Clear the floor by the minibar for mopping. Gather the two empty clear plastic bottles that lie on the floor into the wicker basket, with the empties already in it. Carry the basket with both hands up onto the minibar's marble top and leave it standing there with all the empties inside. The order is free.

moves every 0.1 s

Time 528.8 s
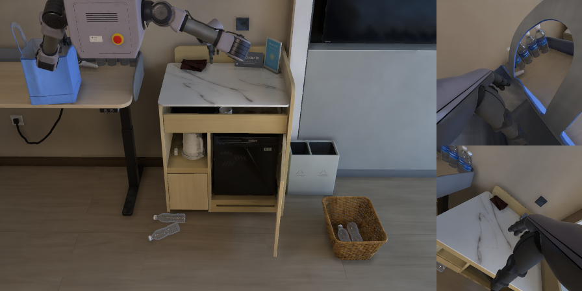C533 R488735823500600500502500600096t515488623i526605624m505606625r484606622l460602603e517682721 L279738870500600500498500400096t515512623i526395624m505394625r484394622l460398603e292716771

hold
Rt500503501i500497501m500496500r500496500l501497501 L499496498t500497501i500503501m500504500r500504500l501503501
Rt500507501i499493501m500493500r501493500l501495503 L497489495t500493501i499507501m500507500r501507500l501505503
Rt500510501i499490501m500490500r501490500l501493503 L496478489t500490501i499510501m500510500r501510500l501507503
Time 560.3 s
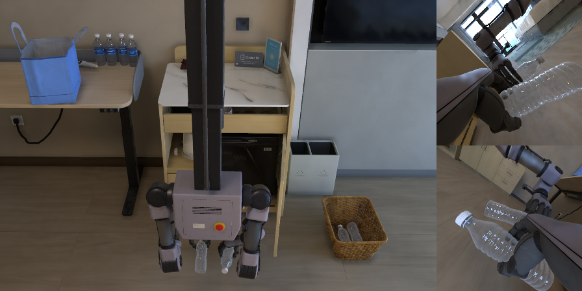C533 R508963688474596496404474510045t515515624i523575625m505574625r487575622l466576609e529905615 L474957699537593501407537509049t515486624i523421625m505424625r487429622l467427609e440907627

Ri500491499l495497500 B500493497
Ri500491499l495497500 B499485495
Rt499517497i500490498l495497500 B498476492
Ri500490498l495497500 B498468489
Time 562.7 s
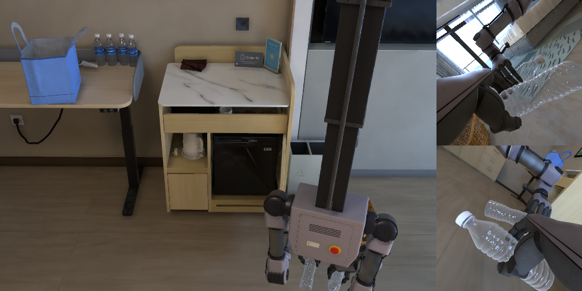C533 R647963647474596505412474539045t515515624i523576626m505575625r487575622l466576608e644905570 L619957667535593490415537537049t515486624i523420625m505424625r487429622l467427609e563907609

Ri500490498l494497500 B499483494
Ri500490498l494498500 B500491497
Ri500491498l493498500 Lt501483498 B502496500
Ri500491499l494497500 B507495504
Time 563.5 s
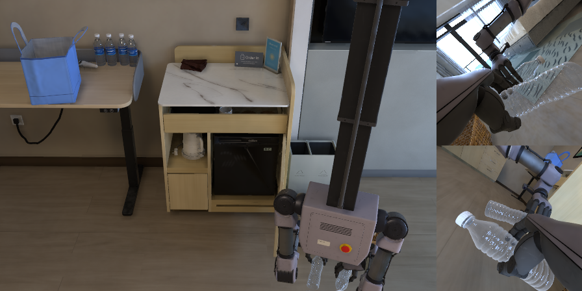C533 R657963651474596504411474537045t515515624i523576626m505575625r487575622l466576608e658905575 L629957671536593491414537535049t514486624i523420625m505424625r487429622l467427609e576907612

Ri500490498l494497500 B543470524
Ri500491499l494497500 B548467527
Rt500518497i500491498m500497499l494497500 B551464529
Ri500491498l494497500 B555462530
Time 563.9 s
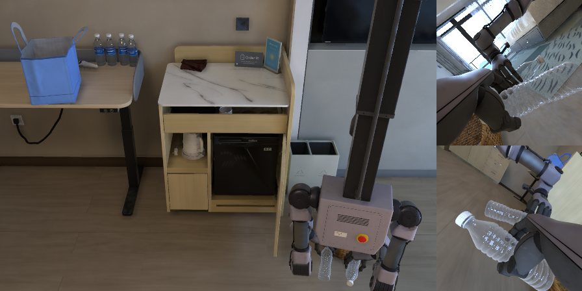C533 R673963668474596502408474530045t515515624i523575626m505574625r487575621l466576608e679905592 L643957686536593493411537529049t514486624i523420625m505424625r487429622l467427609e595907622

Ri500491498l493496500 B558460532
Ri500491499l493496501 B560459533
Ri500491499l493496501 B559460533
Ri500491499l493497500 B559460532
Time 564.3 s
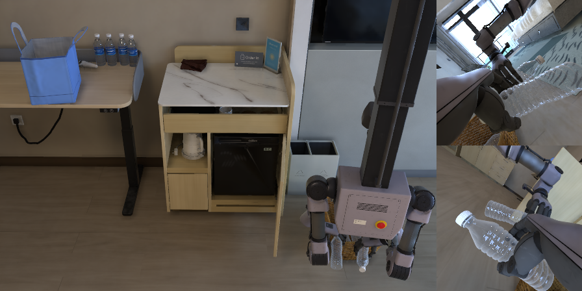C533 R693963692474597500406475521045t515515624i523576625m505574625r487575621l466576609e704905616 L661957706537593497409537520049t514486624i523420625m505424625r487429622l467427609e617907638

Ri500490498l493498500 B557461531
Rt499517497i500490498l493498500 B554463530
Ri500490498l493497500 B550466528
Ri500491499l493497500 Lt503482498m500504500 B545469525
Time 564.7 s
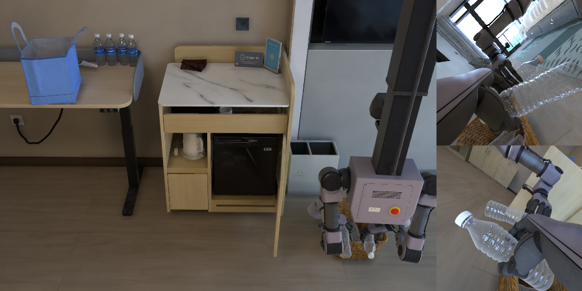C533 R707963715474597497404475513045t515515624i523575625m505574625r487575621l466577609e726905640 L674957727537593500408537512049t514486624i523421625m505424625r487429622l467427609e637907654

Ri500491499l493497500 B540472522
Ri500491499l493497500 B534476519
Rt500517497i500491498l493497500 B528480516
Ri500491498l493497500 B520486511
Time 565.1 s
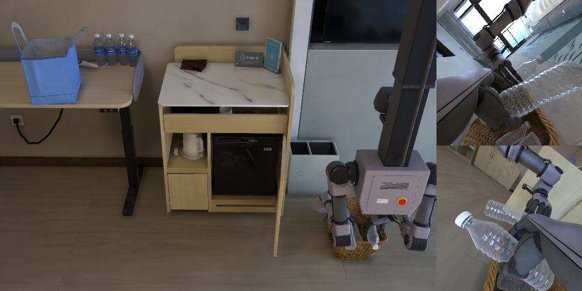C533 R715963730474596496404474507045t515515624i523575625m505574625r487575621l466577608e738905657 L682957740537593502407537507049t515486624i523420625m505424626r487429622l467427609e649907666

Ri500491498l493496500 B512491507
Rt501518498i500491499l493496500 B505496503
Ri500491499l493496500
Ri500491499l493496501
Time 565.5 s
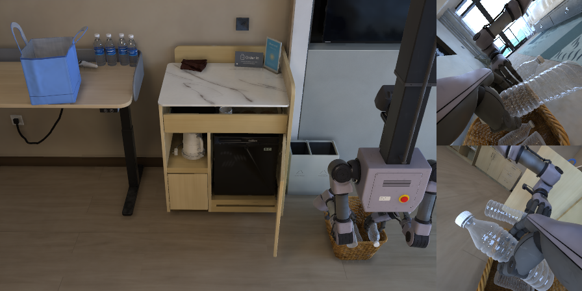C533 R717963733474596495404474506045t515515624i523576625m505574625r487575621l466576608e741905661 L683957743537593503407537505049t515486624i523420625m505424626r487429622l467427609e652907668

Ri500491498l493496501
Ri500491498l493497500
Ri500491498l493498500
Ri500491499l493498500
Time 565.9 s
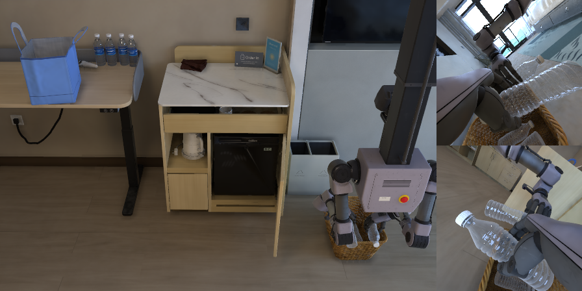C533 R717963733474596495404474506045t515515624i523576625m505574625r487575621l466576608e741905661 L683957743537593503407537505049t515486624i523420625m505424626r487429622l467427609e652907668

Ri500491499l493497500
Ri500491499l493497500
Ri500490499l493497500
Ri500490499l493497500
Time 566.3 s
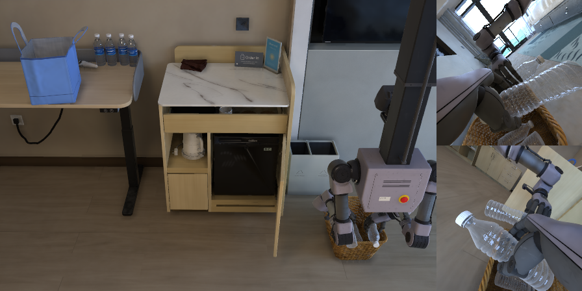C533 R716963733474596495404474506045t515515624i523576625m505575625r487575621l466576608e741905661 L683957743537593503407537505049t515486624i523420625m505424626r487429622l467427609e652907668

R501501503t500517497i500490498l493497500 L499501504
R501504507500499499500i500491498l493496500 L497502510501500500500
R501508515500497498500i500491498l493496501 L494504521503500501500
R501511525500495497500i500491499l493496501 L491506534504500502500
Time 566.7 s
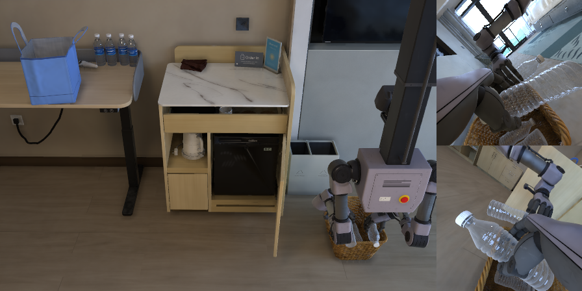C533 R717965736475597495403476504045t515515624i523576625m505574625r487575621l466576608e741906664 L682958747536593504407536506049t515486624i523420625m505424626r487429622l467427609e650908672

R501513535500494496500i500491499l493497500 L491507544505500503500
R502514542500493496500i500491499l493498500 L494508550505500503500
R502515544500492495500i500490498l493498500 L499509552505500503500
R504515543500492494500i500490498l493497500 L505510551505500503500
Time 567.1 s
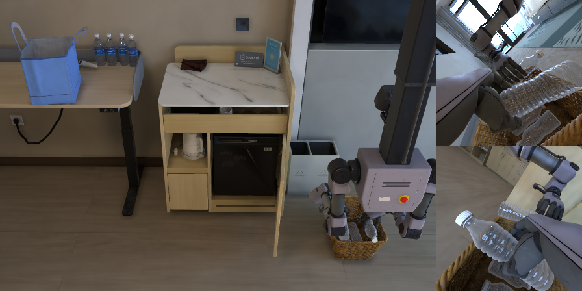C533 R718972752482598492402481495045t515515624i523576625m505575625r487575621l466577609e741910684 L679962767533594510406532509049t515486624i523420625m505424626r487429622l467427609e647910689

R503515538500492495500i500491498l493497500 L509512549505500503500
R504517532500493495500i500491499l493497500 L511513548505500503500
R504521526501493495500i500491499l493497500 L510516547506500504500
R504525521501493495500i500491499l493497500 L508519546506500504500
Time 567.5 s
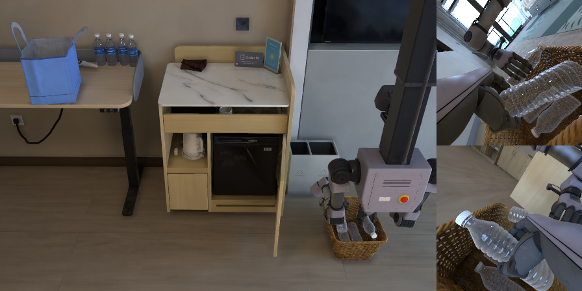C533 R720979766490599490402488484045t515515624i523576625m505574625r487575621l466576608e740909703 L683967788528594517404527511049t515486624i523420625m505424626r487429622l467427609e651908709

R503528516502493495500i500491498l493497500 L508523539506501504500
R502530511502493494500i500491498l493496500 L509529529506503505500
R500531506503493494500i500491498l493496500 L513534513504505506500
R499528503503493494500i500491499l493496501 L517534497502508506500
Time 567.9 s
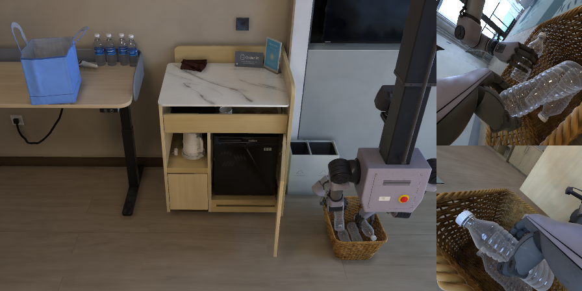C533 R721992772498600492404496473045t515515624i523576625m505574625r487575621l466576608e740905716 L687979801523595522403520517049t515486624i523420625m505424626r487429622l467427609e653902726

R499527500503494494500i500491499l493496501 L519534486501509506500
R498526500504497494500i500491499l493497500 L519531483501507506500
R498524499505499495500i500491499l493498500 L513528486502504506500
R498521498505500496500i501491498l493498500 L507525491503501506500
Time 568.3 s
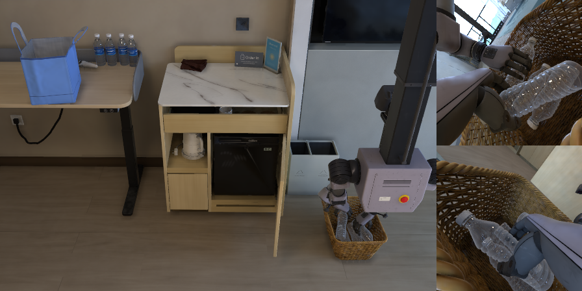C533 R721999772507600497405506468045t515515624i523576625m505574625r487575621l466576609e738902724 L694993795517596522404511527049t515486624i523420625m505424626r487429622l467427609e658897734

R499516498504500497500t500509499i500495499m500498499r500498500l497499500 L502520496503499505500t501491499i500506499m500502499
R499510499503500497500t500499500i500500499m500499500r500499500 L500513498503498504500t500501500i500501500m500501500
R500505500i500501500m500501500r500501500 L500508499502499503500i500499500m500499500r500499500l500499500
R500502499l500501500
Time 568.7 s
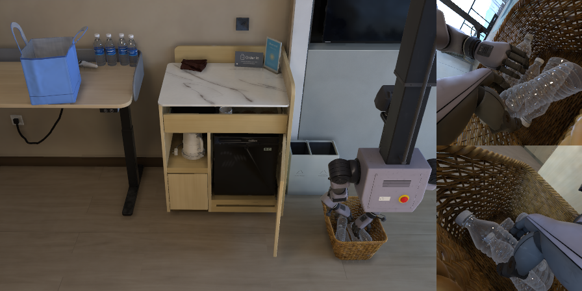C533 R721999771511599501406511468049t515512624i523577625m505575625r487576622l466576608e737901725 L694999794511596526403504526053t515489625i524419625m505423626r487428622l467427609e659895736

Rt500501500i500501501m500502500r500502500 Lt500499500i500499500m500498500r500498500l500498500
Rt499500500i500501500l500502500 Lt501500500i500499500r500498500l500498500
Rt500496500i500505500m500505500r500505500l499503500 Lt500504500i500496500m500495500r500495500l499495500
R500500500t500492500i501510500m500509500r499509500l498509501 Lt500507500i501492500m500491500r499488500l498491500
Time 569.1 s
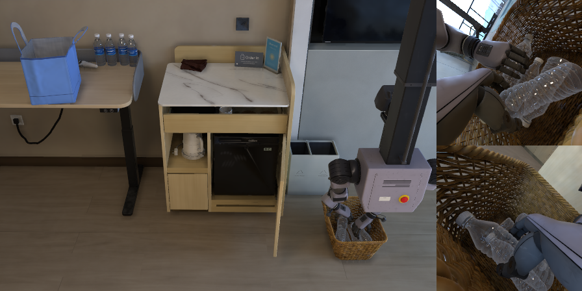C533 R721999771511599502406511468053t515511624i523579625m505578625r486578622l465579608e737901725 L694999794511596526403504526056t515490625i524417625m505420626r487425622l466424609e660894737

Rt500490500i501511500m500512500r499512500l498509501 Lt500509500i501490500m500489500r499485500l497488500
Rt500493500 Lt500505500i501495500r499488500
Rt500498500l500502500 Li500499500
Rl500502499 Li500502500l499498499
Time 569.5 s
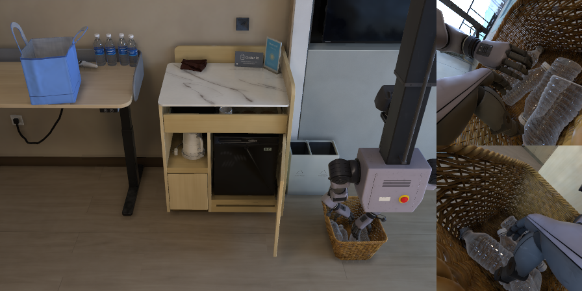C533 R721999771511599501406511468073t515502624i524590625m505589625r485590622l463588609e737901725 L694999794511596526403504526073t515497625i525408625m505410626r485410622l463412609e660894737

L500500500t500499500l499498499
Rt500501500
hold
hold
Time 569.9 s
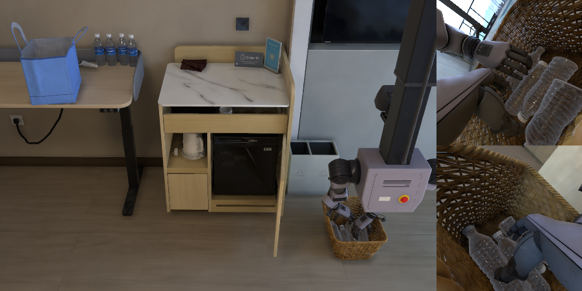C533 R721999771511599501406511468072t515503624i524590625m505590625r485590622l464587610e737901726 L694999794511596526403504526072t515497625i524410625m505410626r485410622l463410608e660894737

R500495501499500501500 L500494501499500498500
R500488502497500503500t500503500i500498500m500498500r500498500l500500499 L500487503498501496500t500499500i500501500m500501500r500501500l501505501
R500480503496500505500t500506500i499495500m500495500r500495500l501497500 L497479506497501495500t500496500i500505500m500505500r500505500l502508501
R501474504496501506500t500509500i499491500m500491500r501492500l501494499 L494471511496501494500t500492500i499508500m500508500r501508500
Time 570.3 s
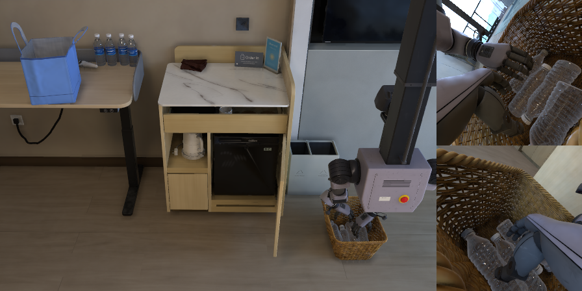C533 R721999772507600498405506468067t515506624i524588625m505588625r486588622l464583611e737902724 L694994795516596523404509527069t515496625i524412625m505411626r485411622l464415609e659896734

R503472507498502506500t500506500i499490500m500490500r501490500l501495499 L489465517498499494500t500490500i499510500m500510500r501510500l501505500
R504474509500504506500t500505500i500495500m500495500r500495500 L486465520500496494500t500491500i500505500m500505500r500505500l501504500
R505472511502506508500t500504500i500496500m500496500r500496500l500501499 L483466516501494493500t500497500i500505500m500505500r500505500
R506469512503508510500t500504500r500498500l500500499 L481470507501493493500t500497500
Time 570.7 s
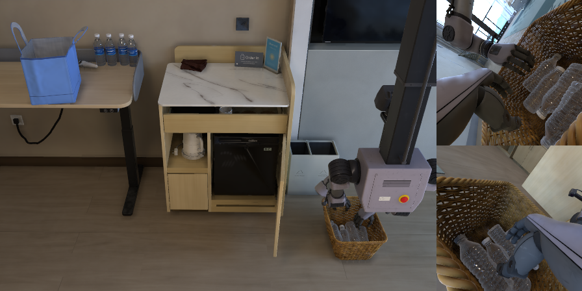C533 R722991776497600498404497473051t515513624i523579625m505579625r486580622l465578610e740905717 L689979802523594523404518522050t515486625i523420625m505420626r486420622l465421609e655900729

R512465512505509510500i500498500m500499500 L478477491501492493500m500502499l500501500
R518463511506510511500t500508499i500495499m500498500r500499500l500499500 L477484477500492493500t501491499i500505499m500503499
R527467508507511511500t499500500i500499500m500501500 L473490466500491493500t500500499i500501500m500501500
R533473504507511511500t500499500m500500501 L469494464500491493500t500501500i500499500
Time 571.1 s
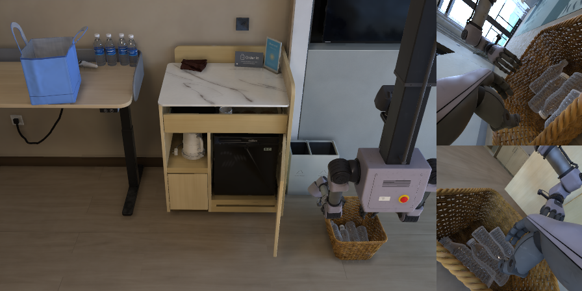C533 R728977781483598508402484486042t515519624i523575625m505577625r486578622l465578609e751908708 L679971795529592527404527511041t516480624i523425625m505423625r486422622l465422609e647907712

R537482500506510509500 L469498465500491494500m500499500
R538490498505509507500i500501500 L471502468500492495500
R531497498504507505500 L478504475500494497500
R522500498502505503500 L485504483500497498500
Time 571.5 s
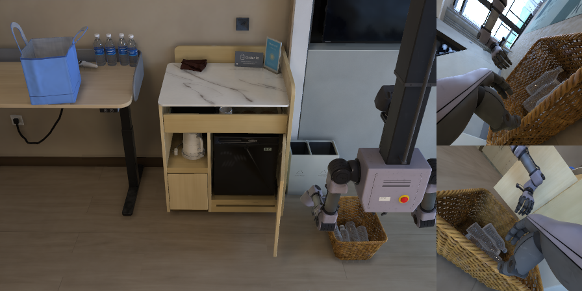C533 R742971780475595518403475497046t515516624i523577625m505577626r486578622l465578609e767908700 L668971782532590531406533500046t515484624i523423625m505423625r486422622l465422609e636910695

R511501499501503502500 L493502493500499499500
L497501499
R500500502
hold
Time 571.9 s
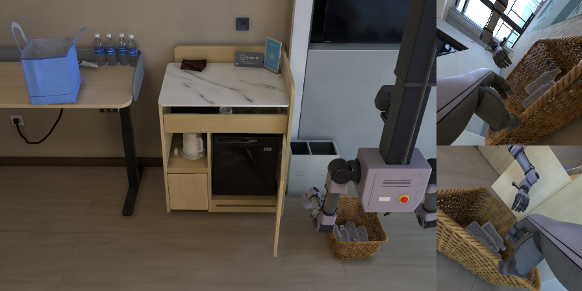C533 R745972780474594520404473499046t515516624i523577625m505577626r486578622l465578609e771908699 L666971780532589531406534499046t515484624i523423625m505423625r486422622l465422609e634910693

L500501499
R499504500 L501504500
R499508502 L501508501500499500500
R498514504500499499500 L502515503
